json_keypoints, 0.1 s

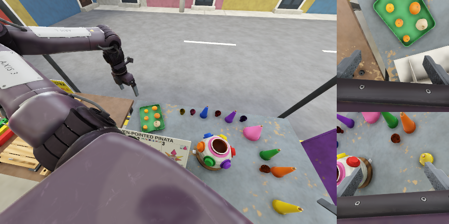R 398 -399 1090, 54 26 -80, -10 -92 -37, 110. L 340 542 1107, 3 -4 -100, 14 -99 5, 110. Base. Head 40 54. Camera 109 48 1567, 45 38 -81, 64 -77 0
{"right": {"points": [332.7, -430.6, 1185.7, 404.3, -339.3, 1113.9, 391.0, -459.3, 1065.7]}, "left": {"points": [336.4, 546.9, 1226.9, 349.3, 477.3, 1110.2, 331.4, 606.0, 1104.0]}, "base": [0.0, 0.0, 0.000], "head": [0.694, 0.936]}

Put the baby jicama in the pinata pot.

{"right": {"points": [332.9, -430.8, 1185.6, 404.5, -339.4, 1113.7, 391.2, -459.4, 1065.6]}, "left": {"points": [342.9, 533.3, 1169.3, 356.9, 462.7, 1053.4, 335.2, 590.6, 1045.7]}, "base": [0.0, -0.1, 0.000]}
